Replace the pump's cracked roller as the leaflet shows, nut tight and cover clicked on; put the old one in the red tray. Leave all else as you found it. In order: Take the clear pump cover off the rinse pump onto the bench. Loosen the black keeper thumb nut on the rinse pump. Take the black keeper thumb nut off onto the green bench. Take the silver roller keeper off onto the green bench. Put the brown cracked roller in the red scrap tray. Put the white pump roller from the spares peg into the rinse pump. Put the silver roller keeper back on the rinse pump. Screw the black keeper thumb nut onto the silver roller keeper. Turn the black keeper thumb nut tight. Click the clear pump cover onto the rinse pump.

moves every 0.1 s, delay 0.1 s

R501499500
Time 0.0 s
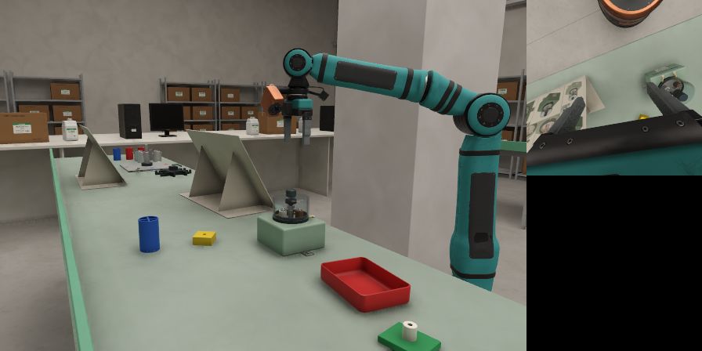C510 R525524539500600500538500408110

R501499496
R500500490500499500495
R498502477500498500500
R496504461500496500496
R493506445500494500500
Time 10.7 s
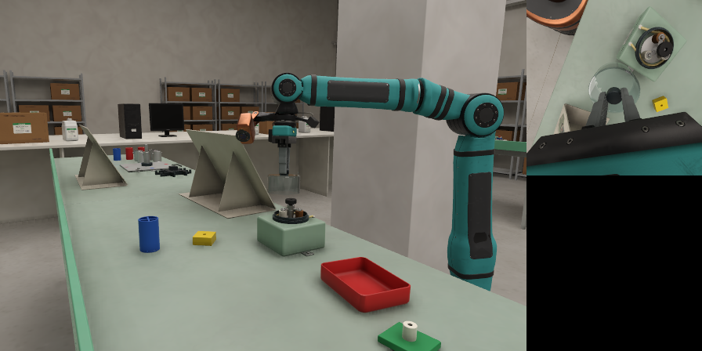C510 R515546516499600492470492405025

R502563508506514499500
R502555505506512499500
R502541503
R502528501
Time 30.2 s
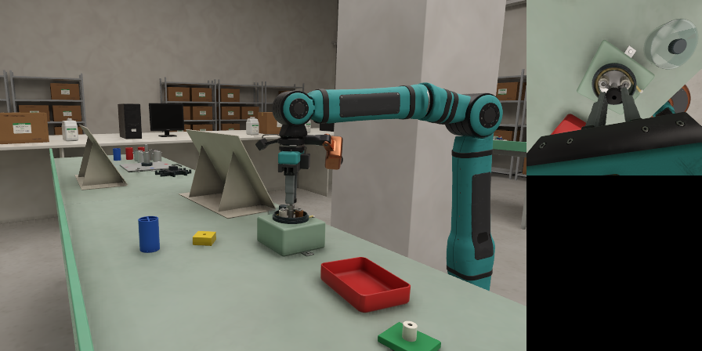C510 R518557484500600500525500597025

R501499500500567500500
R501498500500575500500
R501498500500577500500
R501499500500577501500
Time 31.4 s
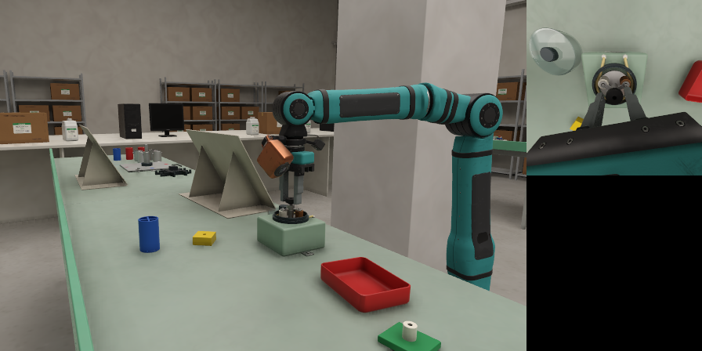C510 R518557484500600500560500420035

R501499500500578501500
R501498500500578501500
R501498500500578500500
R501499500500577500500
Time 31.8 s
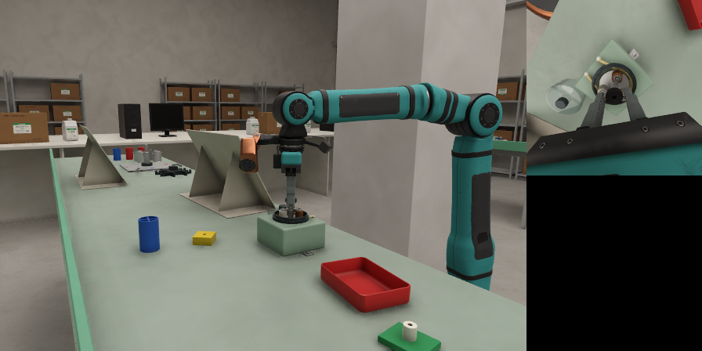C510 R518557484500600500481500402035

R501499500500577500500
R501499500501577500500
R502499501501577500500
R501499500500578500500
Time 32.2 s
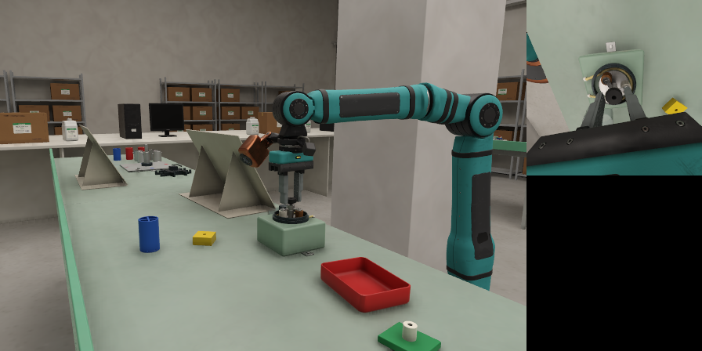C510 R518557484500600500414500448035

R501499500500578500500
R501499500500578500500
R501499500500577500500
R501499500500573500500
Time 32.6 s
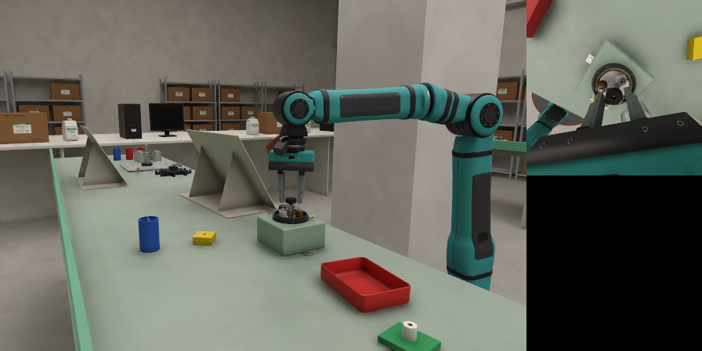C510 R518557484499600500404499529035

R501499500500554500500
R501499500500528499465
R501499500500490499500
R501499501500458499500
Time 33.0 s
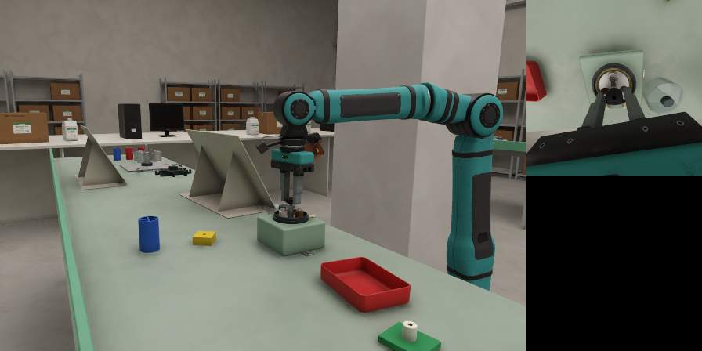C510 R518557484499600500441499581027

R501499501500436500500
R501499501500426500500
R501499500500423500500
R501499500500423500500
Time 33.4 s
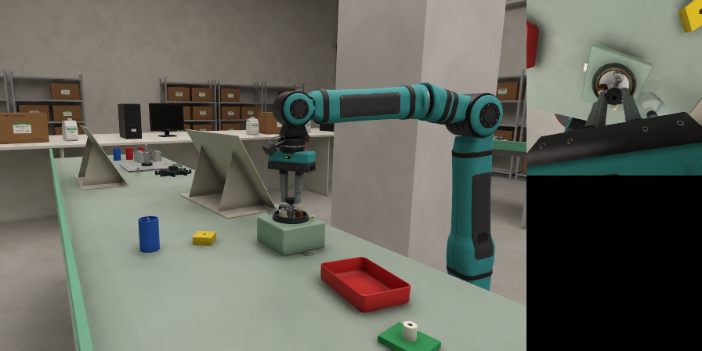C510 R518557484500600500409500540026

R501499500500423500500
R501499500500423500500
R501499500500422500500
R501499501500422500500
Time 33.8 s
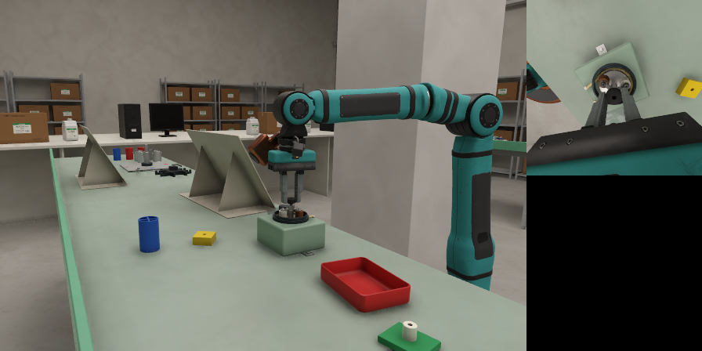C510 R518557484500600500408500460026

R501499501500422500500
R501499501500423500500
R501499501500423500500
R501499501500423500500
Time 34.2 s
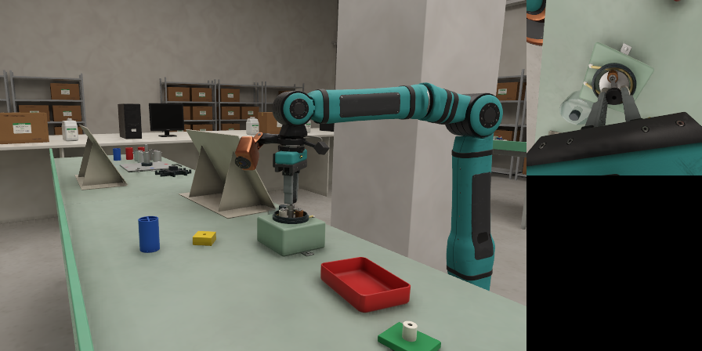C510 R518557484500600500469500405026

R501499501500422500500
R501499501500422500500
R501499501500422500500
R501499501500422500500
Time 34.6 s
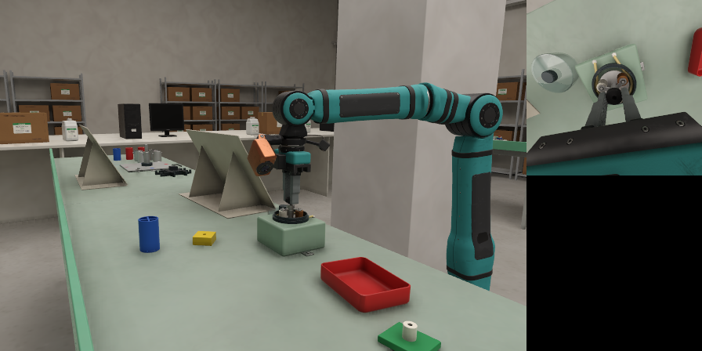C510 R518557483500600500550500413026

R501499501501423500500
R501499501500423501500
R501499501500423501500
R501499501500422500500
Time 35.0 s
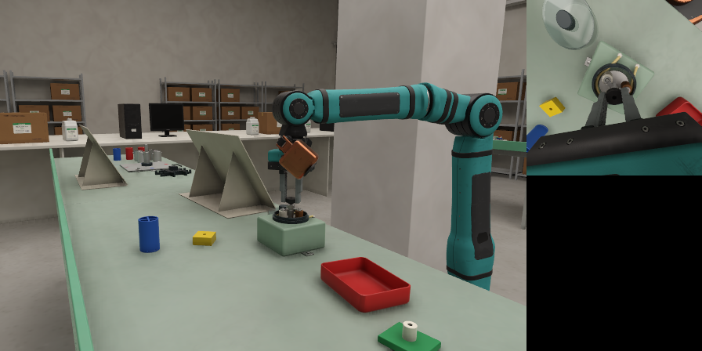C510 R518557483500600500598500478026

R501499501501422500500
R501500501501422500500
R501500501501423500500
R501500501500426500500
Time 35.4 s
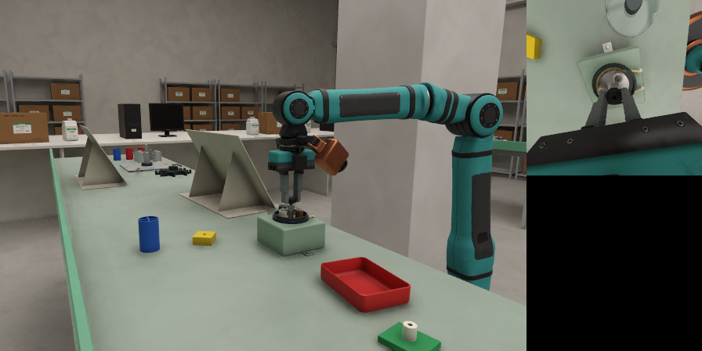C510 R518557483500600500581500558026

R501500501500446500500
R501500501501468500500
hold
hold
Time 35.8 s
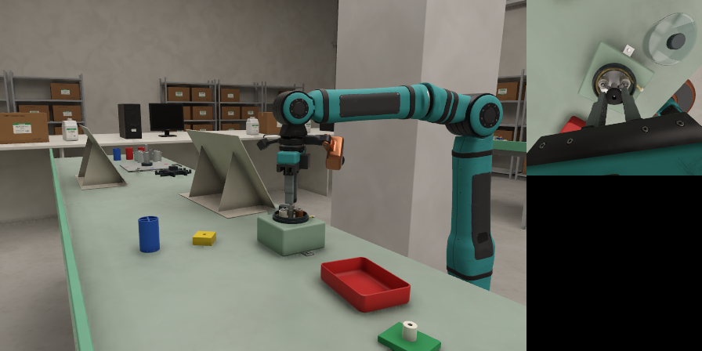C510 R518556484500600500529500596026

hold
hold
R501500501500524500510
R501500501500547500509
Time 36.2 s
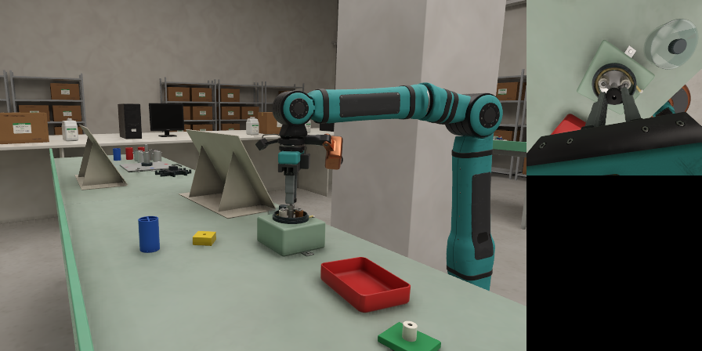C510 R518556484500600500525500597026

R501499500500567500500
R501498500500575500500
R501498500500577500500
R501499500500577500500
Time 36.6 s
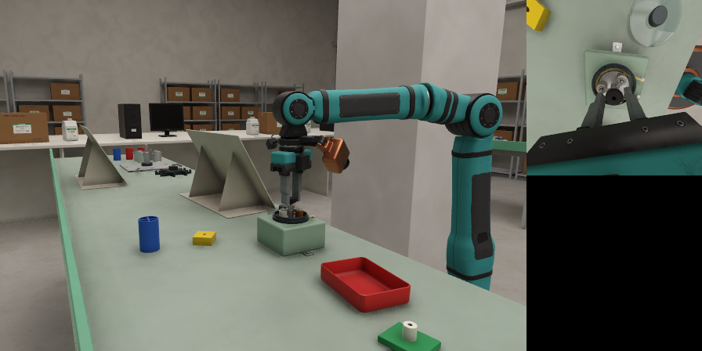C510 R518557484500600500573500568035

R501499500500577501500
R501499500500577501500
R501499500500578501500
R501499500499578501500
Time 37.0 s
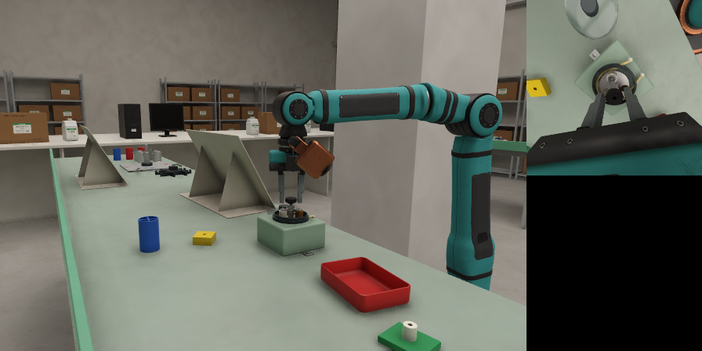C510 R518557484500600500600500491035

R501499500499578501500
R501499500500577501500
R501498500500577500500
R501499500500577500500
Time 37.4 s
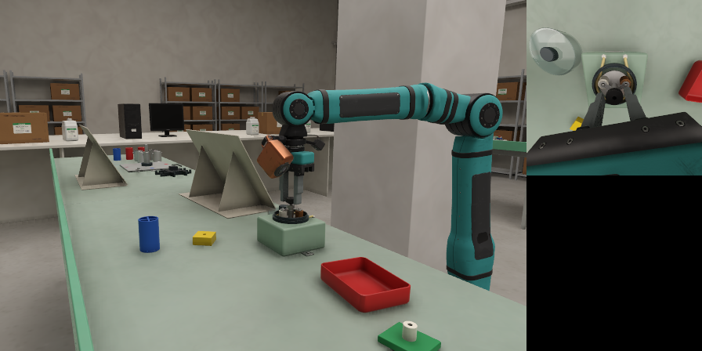C510 R518557484500600500560500420035

R501499500500578500500
R501499501500578501500
R501498501500578501500
R501498500500577501500
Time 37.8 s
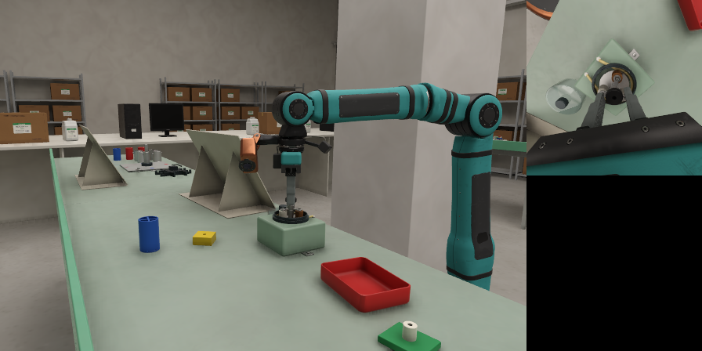C510 R518557484500600500481500402035

R501499500500577500500
R501499500500577500500
R501499500500578500500
R501499500500578500500
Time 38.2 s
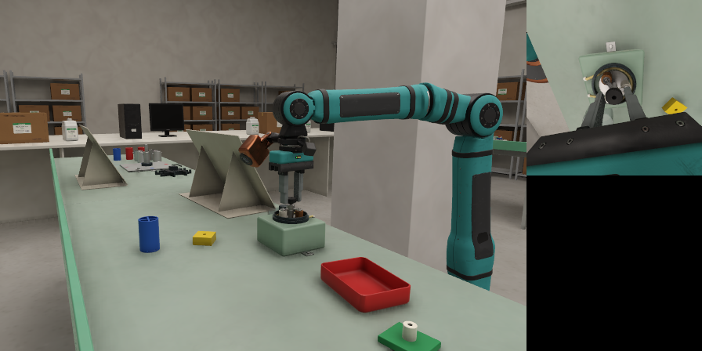C510 R518557484500600500414499448035

R502499500500578500500
R501499500500577499500
R501499500500577499500
R501499500500573499500
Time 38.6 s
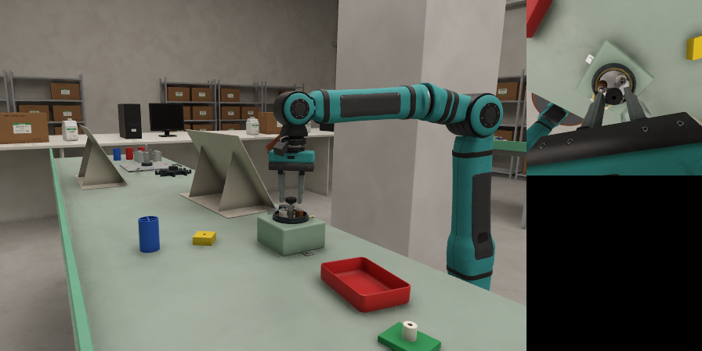C510 R518557484499600500404499529035

R501499500500554500500
R501499500500528500465
R501499500500490500500
R501499500500458500500
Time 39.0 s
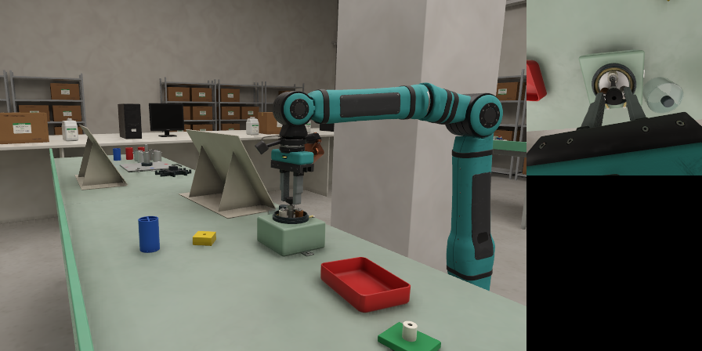C510 R518557484500600500441500581034

R501499500500436500500
R501499500500426500500
R501499500500423500500
R501499500500422500500
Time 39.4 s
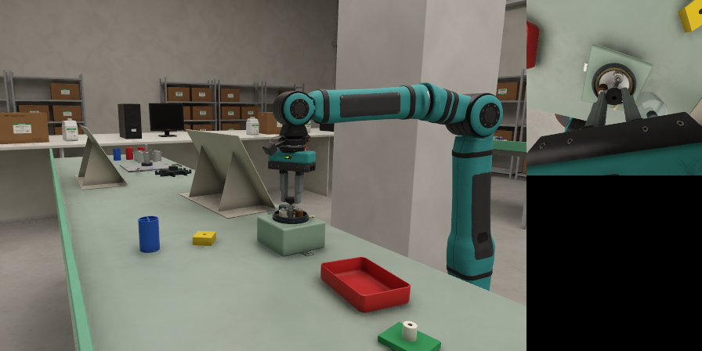C510 R518557484500600500409500541026

R501499500500423500500
R501499500500423500500
R501499501501423500500
R501499501501422500500
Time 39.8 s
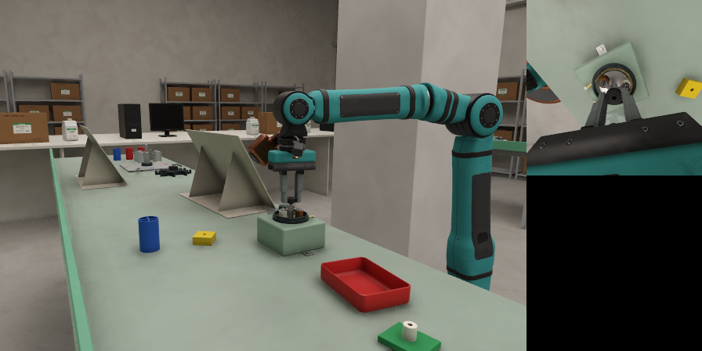C510 R518557484500600500409500460026

R501499501501422500500
R501499500500422500500
R501499500500423500500
R501499500500423500500
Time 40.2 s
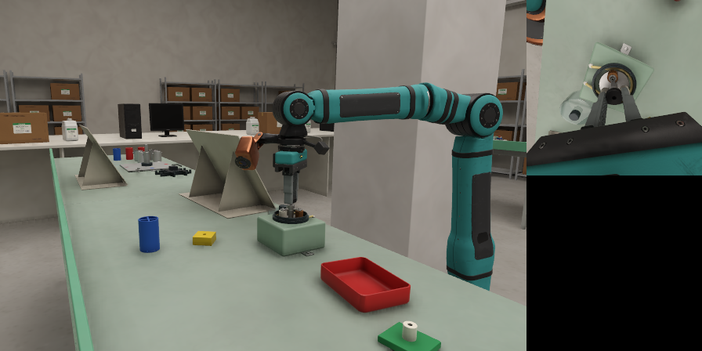C510 R518557484500600500469500405026

R501499501500423500500
R501499501500422500500
R501499501500422500500
R501499501501422500500
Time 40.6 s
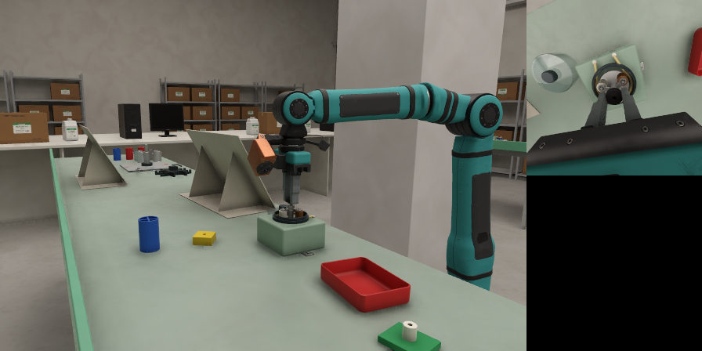C510 R518557483500600500549500413026

R501499501501422500500
R501499501500423500500
R501499501500423500500
R501500501500423500500
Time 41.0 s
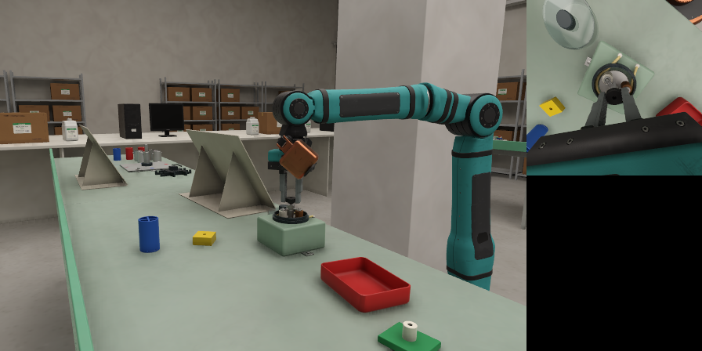C510 R518557483500600500598500479026

R501500501500422500500
R501500501500423500500
R501500501500428501500
R501499500501437500500
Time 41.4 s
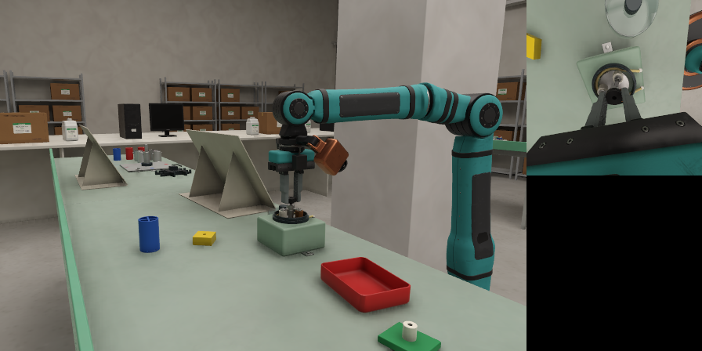C510 R518556484500600500581500558026

R501497500501456500500
R501495500501475500500
hold
hold
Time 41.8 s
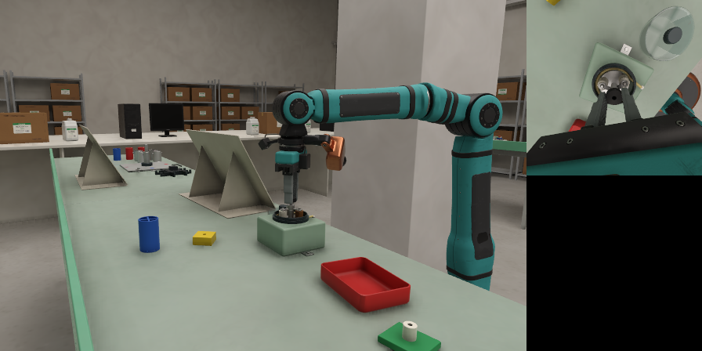C510 R518556484500600500538500593026

hold
hold
R503493501500503500500
R506488501500506500500
R515487503500513500500
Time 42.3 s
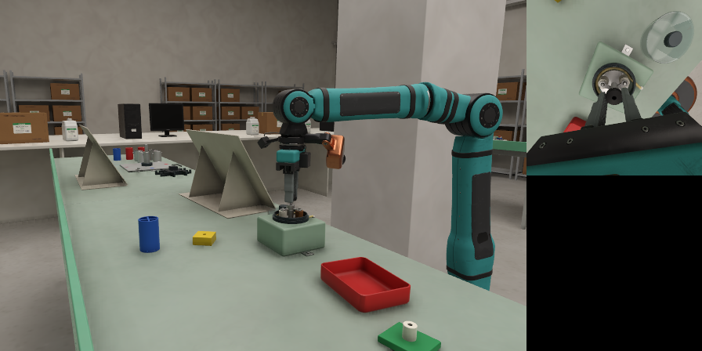C510 R518555484500600500536500593026

R524491504500518500500
R530498504500522500500
R533503504500524500500
R533508504499525500500
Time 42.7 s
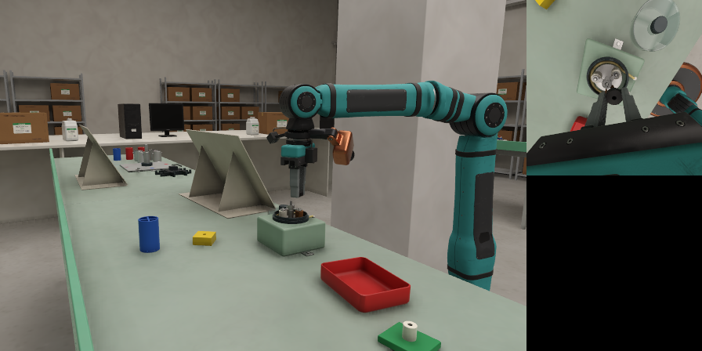C510 R523553485500600500550500586026

R532511505499525500500
R531514505499525500500
R530517505500525500500
R529519504500525500500
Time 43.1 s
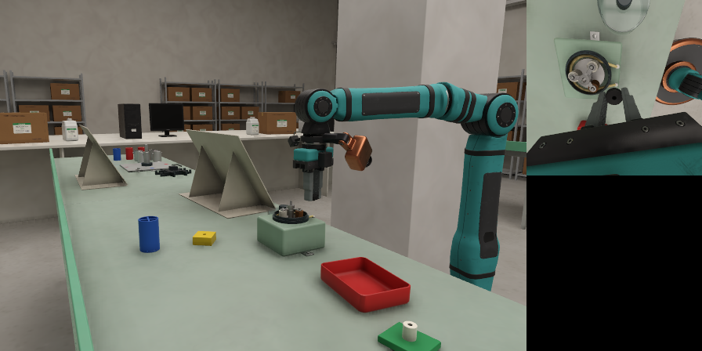C510 R533556486500600500572500570026

R527520504500525500500
R526522504500525500500
R523524504500525500500
R521526503500525500500
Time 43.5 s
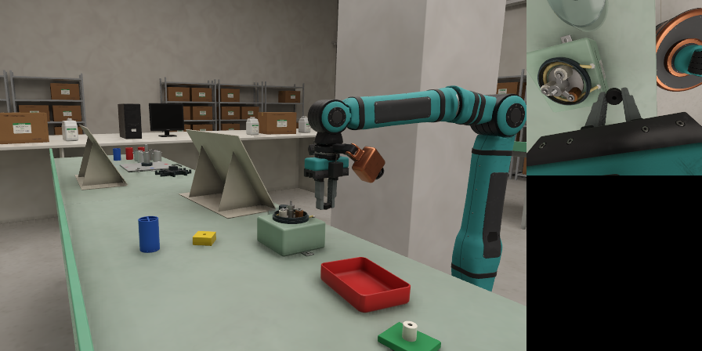C510 R541562487500600500588500548026

R518528503500525500500
R515529502499525500500
R513531502499525500500
R510532501500525500500
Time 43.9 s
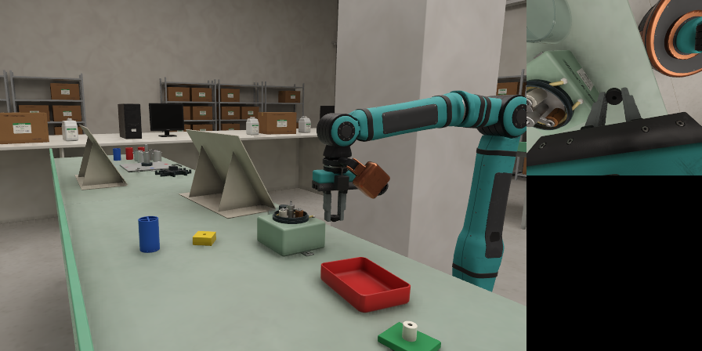C510 R547571488500600500597500522026

R507531501500523500500
R504527501500516500500
R502522501
hold
